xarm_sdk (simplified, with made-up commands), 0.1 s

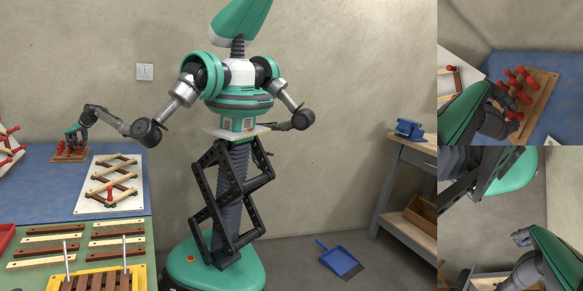R -55 -262 -18, -94 -18 -28, 29 -4 -95, 96, tips 15 -12 123, 21 106 124, 4 106 125, -13 107 122, -28 104 102. L 487 519 55, 1 0 -100, -87 -50 -1, 14, tips 15 -30 124, 24 -58 125, 6 -60 126, -10 -40 66, -21 -39 59. Base. Camera -808 957 557, 64 -69 -34, -71 -70 9
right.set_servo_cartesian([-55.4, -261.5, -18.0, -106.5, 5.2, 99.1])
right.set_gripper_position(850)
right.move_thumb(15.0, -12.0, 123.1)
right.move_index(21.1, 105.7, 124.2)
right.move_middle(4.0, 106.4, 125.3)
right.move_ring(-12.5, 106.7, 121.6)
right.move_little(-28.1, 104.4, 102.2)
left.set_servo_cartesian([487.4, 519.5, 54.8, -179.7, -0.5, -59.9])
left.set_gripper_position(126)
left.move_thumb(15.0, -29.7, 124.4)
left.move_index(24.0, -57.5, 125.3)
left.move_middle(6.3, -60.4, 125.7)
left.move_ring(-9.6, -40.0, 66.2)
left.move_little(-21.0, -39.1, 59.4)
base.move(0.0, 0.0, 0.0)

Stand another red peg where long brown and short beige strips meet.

right.set_servo_cartesian([-55.5, -261.4, -17.9, -106.5, 5.2, 99.1])
right.move_thumb(14.9, -12.0, 123.1)
right.move_index(21.1, 105.6, 124.3)
right.move_middle(3.9, 106.3, 125.3)
right.move_ring(-12.6, 106.7, 121.6)
left.set_servo_cartesian([487.4, 519.6, 54.6, -179.7, -0.5, -59.9])
left.set_gripper_position(0)
left.move_thumb(17.0, -45.7, 119.4)
left.move_index(22.0, -51.5, 123.3)
left.move_middle(5.4, -53.4, 122.7)
left.move_ring(-9.6, -40.0, 63.3)
left.move_little(-21.0, -39.1, 57.4)
base.move(0.1, 0.0, 0.0)
